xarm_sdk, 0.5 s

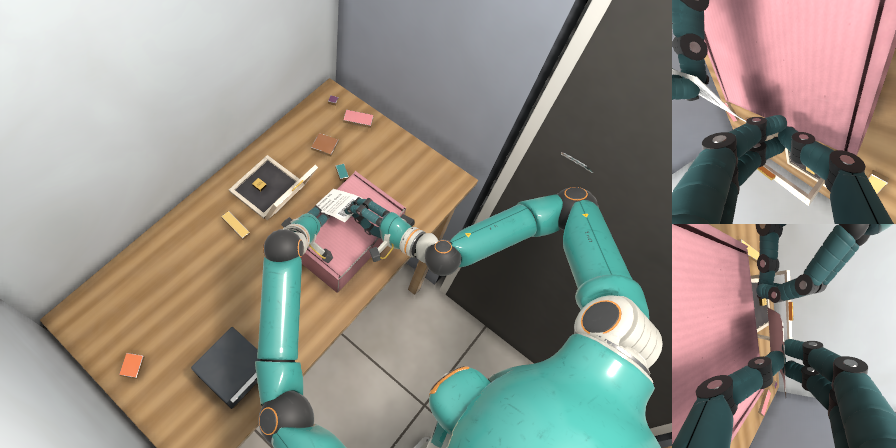R 572 -194 963, 95 8 -29, 29 2 96, 0, tips 0 -7 144, 12 6 146, -12 6 146. L 626 -120 931, 29 -61 -74, 10 79 -61, 0, tips 0 3 145, 12 -6 146, -12 -6 146. Base. Camera 199 283 2023, 31 -35 -88, -71 -70 3
right.set_servo_cartesian([571.9, -193.6, 962.9, 106.9, 0.0, 94.5])
right.set_gripper_position(0)
right.move_thumb(0.0, -7.1, 144.4)
right.move_index(11.5, 6.5, 146.0)
right.move_middle(-11.5, 5.7, 146.4)
left.set_servo_cartesian([626.1, -119.7, 931.4, -140.8, 16.6, -174.0])
left.set_gripper_position(0)
left.move_thumb(0.0, 3.4, 144.8)
left.move_index(11.5, -5.6, 146.4)
left.move_middle(-11.5, -5.5, 145.9)
base.move(0.0, 0.0, 0.0)

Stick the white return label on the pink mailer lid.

right.set_servo_cartesian([549.5, -195.4, 924.8, 116.8, -0.6, 94.7])
right.move_thumb(0.0, 0.3, 141.0)
right.move_index(11.5, 0.3, 143.4)
right.move_middle(-11.5, -1.6, 143.1)
left.set_servo_cartesian([628.3, -150.6, 925.2, -140.8, 16.6, -174.0])
left.move_thumb(0.0, 2.0, 144.5)
left.move_index(11.5, -4.0, 145.9)
left.move_middle(-11.5, -3.8, 145.5)
base.move(0.1, 0.0, 0.0)
